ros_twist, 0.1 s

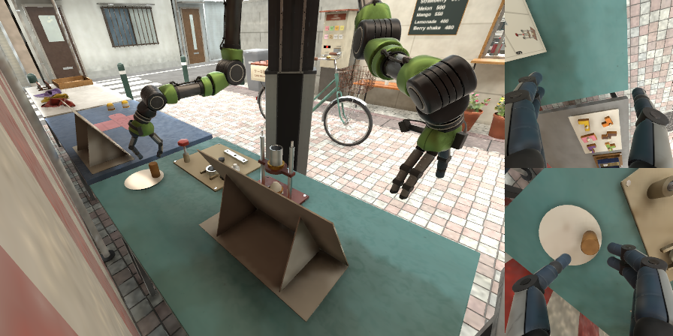R 385 -555 915, 0 0 -100, -43 90 0, 53, tips 0 -35 145, 12 35 147, -12 35 147. L 659 323 1033, 0 0 -100, -58 82 0, 126, tips 0 75 145, 12 -74 147, -12 -74 147. Base. Camera 1168 19 1358, -84 -15 -52, -16 99 -4

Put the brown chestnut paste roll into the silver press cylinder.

right_twist: {linear: {x: 0.001, y: 0.008, z: -0.039}, angular: {x: 0.00, y: 0.00, z: 0.00}}
right_gripper: {position: 0.053}
right_thumb: {thumb_x: 0.000, thumb_y: 0.015, thumb_z: 0.000}
right_index: {index_x: 0.000, index_y: -0.013, index_z: 0.000}
right_middle: {middle_x: 0.000, middle_y: -0.014, middle_z: 0.000}
left_twist: {linear: {x: 0.000, y: 0.000, z: 0.000}, angular: {x: 0.00, y: 0.00, z: 0.00}}
left_gripper: {position: 0.126}
left_thumb: {thumb_x: 0.000, thumb_y: 0.000, thumb_z: 0.000}
left_index: {index_x: 0.000, index_y: 0.000, index_z: 0.000}
left_middle: {middle_x: 0.000, middle_y: 0.000, middle_z: 0.000}
cmd_vel: {linear: {x: 0.000, y: 0.000}, angular: {z: 0.00}}
